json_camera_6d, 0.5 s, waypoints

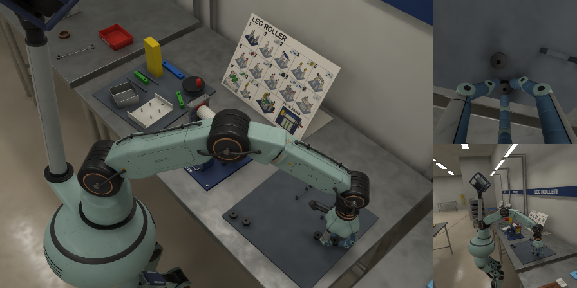R 349 282 1336, 0 66 75, 88 -36 32, 20, tips 0 -18 146, 16 9 146, -16 9 146. Base. Camera 2076, 0 -66 -75
{"arm": {"position": [0.349, 0.282, 1.336], "rotation": [-0.481, -0.657, 0.581, 0.877, -0.362, 0.316], "gripper": 0.020, "thumb": [0.000, -0.018, 0.146], "index": [0.016, 0.009, 0.146], "middle": [-0.016, 0.009, 0.146]}, "base": [0.000, 0.000, 0.000]}

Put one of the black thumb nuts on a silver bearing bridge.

{"arm": {"position": [0.286, 0.197, 1.335], "rotation": [-0.835, -0.409, 0.369, 0.551, -0.631, 0.546], "gripper": 0.005, "thumb": [0.000, -0.010, 0.143], "index": [0.007, 0.003, 0.141], "middle": [-0.005, 0.003, 0.141]}, "base": [0.000, 0.000, 0.000]}
